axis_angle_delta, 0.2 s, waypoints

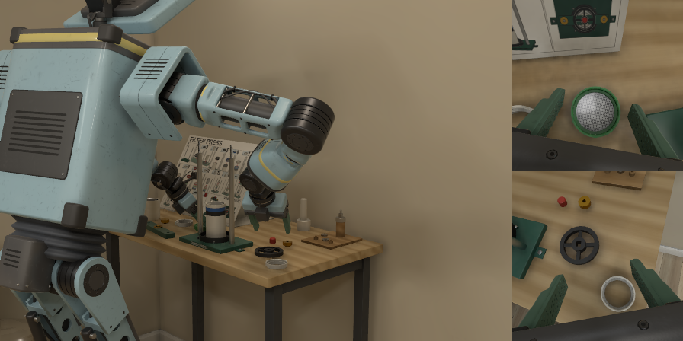R 364 -325 106, 60 15 -79, 24 -97 0, 79. L 573 65 24, 50 -35 -79, -58 -82 0, 80. Base. Camera -1219 -1277 570, 83 53 -16, 54 -84 0

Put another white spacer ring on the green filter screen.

right position: 0.0 0.0 0.0
left position: 0.0 0.0 0.0; gripper: 4.1
base: 0.0 0.0 0.0
